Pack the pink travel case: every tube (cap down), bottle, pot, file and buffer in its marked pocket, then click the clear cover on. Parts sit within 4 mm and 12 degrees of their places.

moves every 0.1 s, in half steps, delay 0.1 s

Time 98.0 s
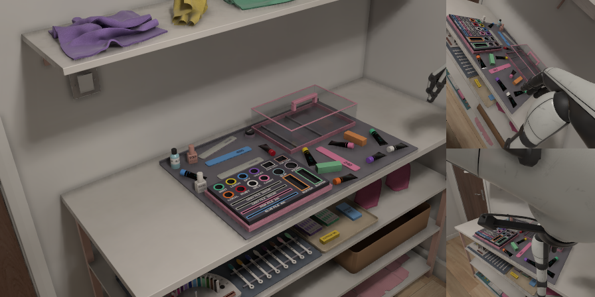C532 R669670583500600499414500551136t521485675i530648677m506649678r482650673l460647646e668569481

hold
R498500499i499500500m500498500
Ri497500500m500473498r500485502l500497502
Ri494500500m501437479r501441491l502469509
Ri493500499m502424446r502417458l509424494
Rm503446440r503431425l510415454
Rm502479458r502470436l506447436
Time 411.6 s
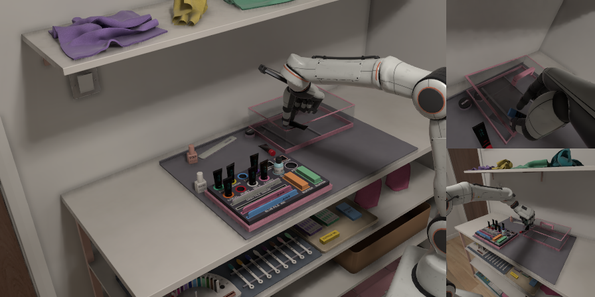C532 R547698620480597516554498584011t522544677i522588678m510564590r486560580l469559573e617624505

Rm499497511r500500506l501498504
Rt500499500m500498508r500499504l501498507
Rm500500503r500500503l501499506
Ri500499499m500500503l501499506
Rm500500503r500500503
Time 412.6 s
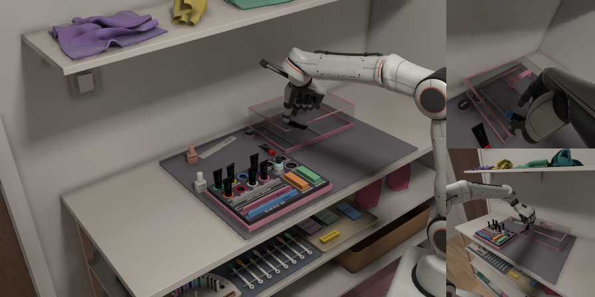C532 R549692619478597514556500583019t521538677i522595678m509561605r486557593l470555585e618623504

R579498454462538524500
R566506465461542530500m500501501
R546512479461544533500
R527516490464544537500
R516518496467544539500
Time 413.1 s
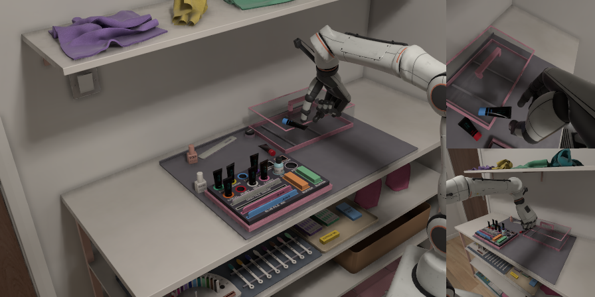C532 R564693609455589496576541551019t521538677i522595678m509562605r486557594l470555585e624622503

R514520497472546542500
R512520496478546545500
R511520493484548546500
R511520493490548548500
R511522490496550549500
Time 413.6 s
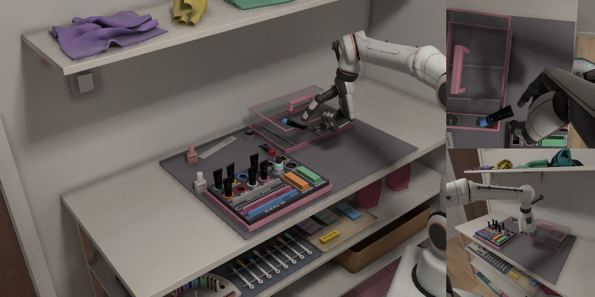C532 R565697609422562507562578507019t521538677i522595678m509562605r486557594l470555585e629621502

R507522488501550549500
R506522487503552549500
R506522487506546544500
R504518489508538533500
R504512493506526520500
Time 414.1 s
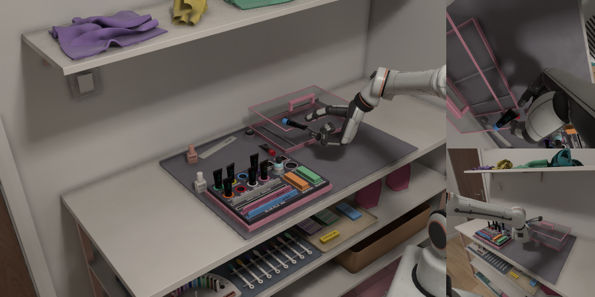C532 R565701608414523545521597490019t521538677i522595678m509562605r486557594l470555585e636619486

R505504496502512508500
R504502498
hold
hold
hold
hold
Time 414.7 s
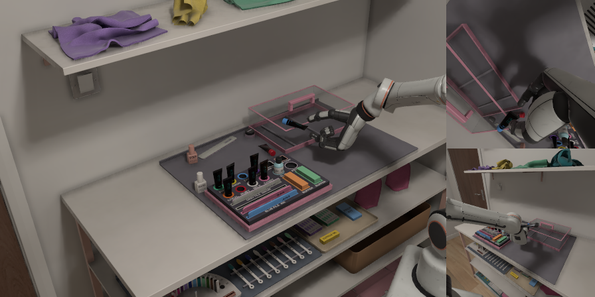C532 R566702608417517553515598490019t521538677i522595678m509562605r486557594l470555585e637620481

R498500499
hold
hold
hold
R485500510t500505500i500496500
R470502519
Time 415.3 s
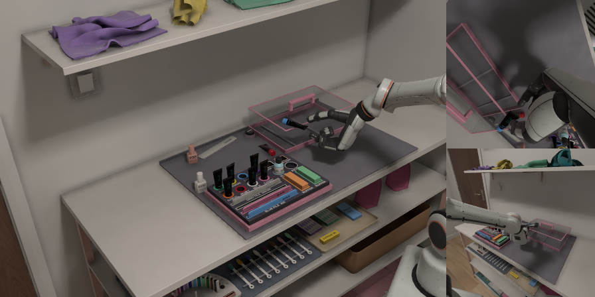C532 R565702608417518553515598490019t521538677i522595678m509562605r486557594l470555585e637620481

R465504523500498500500t500505500
R471502520t500504500i500496500
R484500511t500504500
Rt500504500i500496500
Rt500504500i500496500
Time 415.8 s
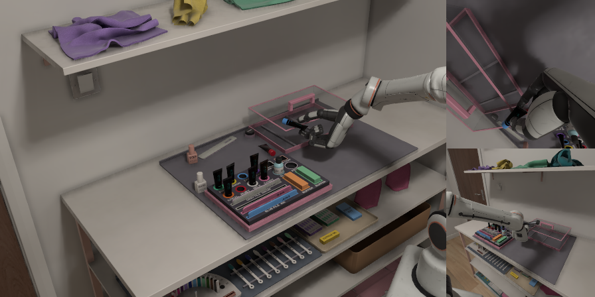C532 R558703613416518552515598490008t522546677i522589678m509562606r486557594l470555585e635619488

Rt499504500i500496500
Rt499504500i500496500
Rt500504500i501496500
Rt500504500i500496500
Rt500504500i500496500
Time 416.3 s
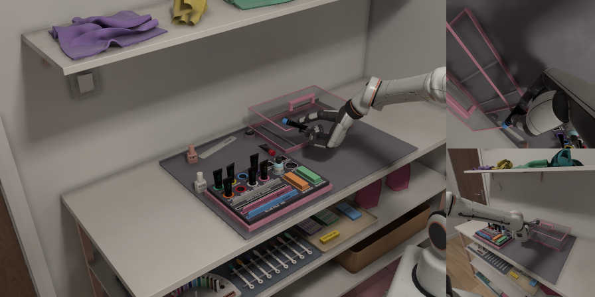C532 R558703613416518552515598490000t521552677i523583678m509562606r486557594l470555585e635619488

Rt500504500i500495500
Rt500505500i501495500
Rt501503499i501497499m500500499
Rt501509496i501492496m500500496r500501497l500501497
R500496500t501514494i502486494m500499495r500500496l501500496
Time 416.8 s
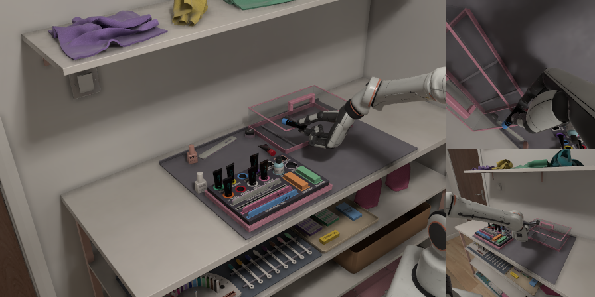C532 R558703613416518552515598490000t521555677i523580679m509562605r486557593l470555585e635619488

R500482500t501514495m500500495r500500496l501501496
R501460498m500500495r500500496l501501496
R501426498m500500496r500500496
R499398497501498498500i502488496m500500496r500501496l500501497
R501386487498486492500m500500496r500501496l500501497
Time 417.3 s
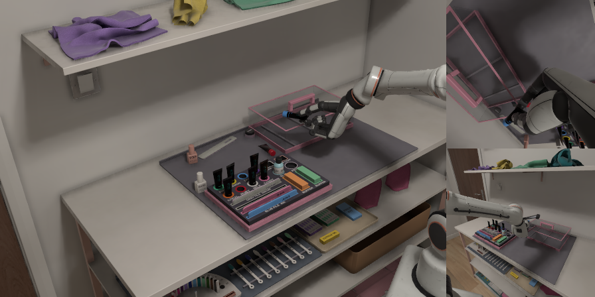C532 R558691613416518552515598491000t521556676i523579677m509562597r486557587l470557578e636619485

R502390469495472485500
R504424451496454476500t502514495m500500496r499501496l500501497
R502464438495442469500
R500486434497438466500m500501496r499501497l500501497
R497490431502436466500
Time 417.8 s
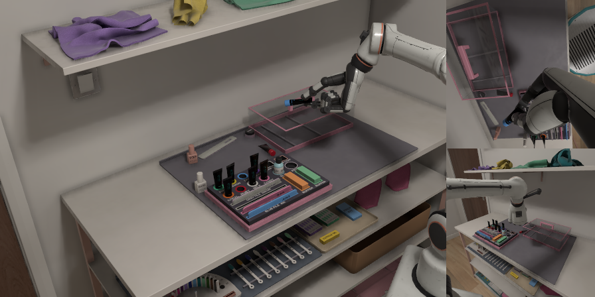C532 R559672599409538519538592496000t521556676i523578677m509563592r486558581l469559574e636619485

R494494429506436466500m500501498r500502499
R493494426509436466500
R491494427513436466500
R486494431517438468500
R476496439520438470500
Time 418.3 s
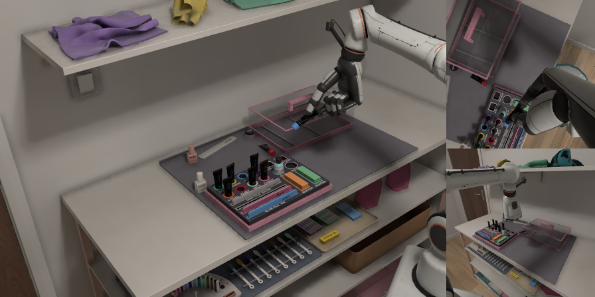C532 R559672578429566476558575533000t521556676i523579677m509564590r486560580l469559572e635619487

R467496447524438475500
R452496459527440479500
R443494470529440483500
R431496482532442486500
R424496491532444489500
